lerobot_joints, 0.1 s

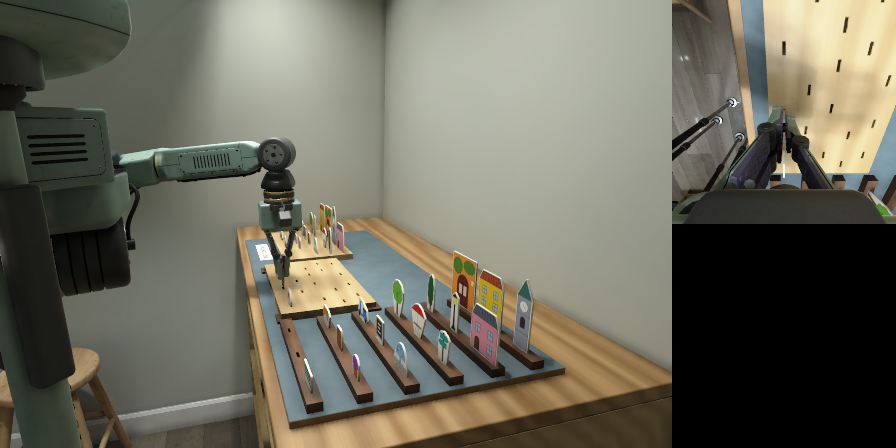R joints -59 99 78 122 77 95 70, 623 -20 72, 0 0 -100, 71 -71 0, 2. Torso joints 618. Base. Camera -54 -545 369, 84 49 -23, 50 -87 -1
{"j1.pos": -59.4, "j2.pos": 98.6, "j3.pos": 78.3, "j4.pos": 122.3, "j5.pos": 76.7, "j6.pos": 95.0, "j7.pos": 70.5, "grip.pos": 2, "t1.pos": 618.4, "forward.pos": 0.0, "left.pos": 0.0, "turn_left.pos": 0.0}

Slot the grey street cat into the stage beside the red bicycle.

{"j1.pos": -59.3, "j2.pos": 98.4, "j3.pos": 78.8, "j4.pos": 122.6, "j5.pos": 77.1, "j6.pos": 94.8, "j7.pos": 70.3, "grip.pos": 0, "t1.pos": 618.3, "forward.pos": 0.0, "left.pos": 0.0, "turn_left.pos": 0.0}
